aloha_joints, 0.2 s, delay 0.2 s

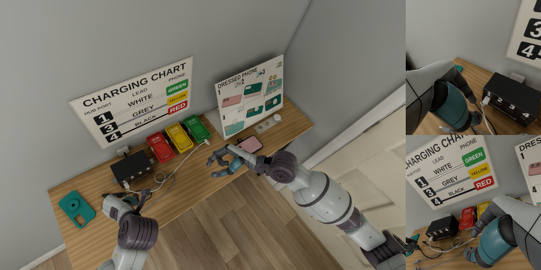R joints 21 47 -10 112 63 -48 55, 663 -243 174, 15 80 -58, 97 -23 -6, 12, tips 22 35 153, 23 81 155, 8 54 93. L joints 49 26 -47 104 7 -89 107, 757 69 109, 35 -37 -86, -64 -77 7, 9, tips 21 -37 153, 24 -79 155, 9 -54 93. Torso joints 549. Base. Camera 476 12 926, 38 -35 -86, -56 -83 9
[0.854, 0.446, -0.823, 1.813, 0.131, -1.551, 1.873, 0.08, 0.021, -0.037, 0.153, 0.024, -0.079, 0.155, 0.009, -0.054, 0.093, 0.362, 0.817, -0.183, 1.962, 1.100, -0.835, 0.965, 0.10, 0.022, 0.035, 0.153, 0.023, 0.081, 0.155, 0.008, 0.054, 0.093, 0.549, 0.000, 0.000, 0.000]

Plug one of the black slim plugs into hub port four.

[0.879, 0.588, -0.808, 1.794, 0.387, -1.339, 1.580, 0.07, 0.022, -0.037, 0.153, 0.024, -0.078, 0.155, 0.009, -0.054, 0.093, 0.399, 0.693, -0.194, 2.020, 0.837, -1.027, 1.383, 0.10, 0.022, 0.035, 0.154, 0.023, 0.081, 0.156, 0.008, 0.054, 0.093, 0.549, 0.000, 0.000, 0.000]
